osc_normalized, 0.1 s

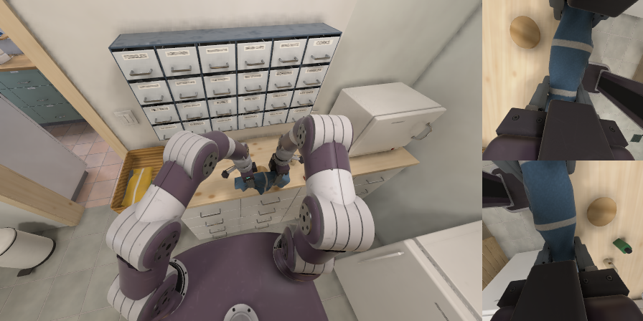R 401 -261 169, 0 7 -100, 100 -1 0, 44. L 401 -139 170, -1 -24 -97, -100 0 1, 48. Base. Head -11 52. Camera 17 -17 829, 61 -12 -78, -20 -98 0

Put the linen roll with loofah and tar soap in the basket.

[0.000, 0.000, 0.000, 0.000, 0.000, 0.000, 0.13, 0.000, 0.000, 0.000, 0.000, 0.000, 0.000, 0.05, -0.006, 0.025, 0.000, 0.000, 0.000]
